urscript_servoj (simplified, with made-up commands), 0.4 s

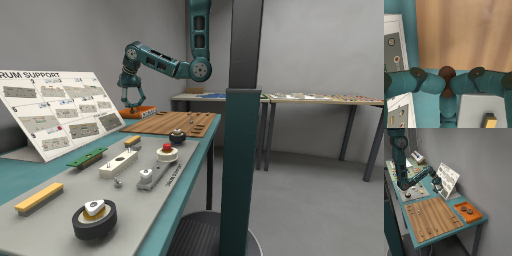R joints -17 -9 123 -23 -81 -145, 367 44 95, -1 1 -100, -93 36 1, 6, tips 0 -12 135, 10 6 135, -9 5 135. Torso joints 824. Base. Camera -168 720 234, 33 -90 -28, -94 -34 -1
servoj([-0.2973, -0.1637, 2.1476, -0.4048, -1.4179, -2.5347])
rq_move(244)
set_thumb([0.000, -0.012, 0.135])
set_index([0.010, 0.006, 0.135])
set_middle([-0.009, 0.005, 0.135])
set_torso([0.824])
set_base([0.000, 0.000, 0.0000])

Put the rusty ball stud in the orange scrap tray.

servoj([0.0979, -0.1069, 2.1195, -0.2565, -1.3601, -2.7801])
rq_move(255)
set_thumb([0.000, -0.008, 0.133])
set_index([0.004, 0.002, 0.131])
set_middle([-0.004, 0.002, 0.131])
set_base([0.000, 0.000, 0.0004])
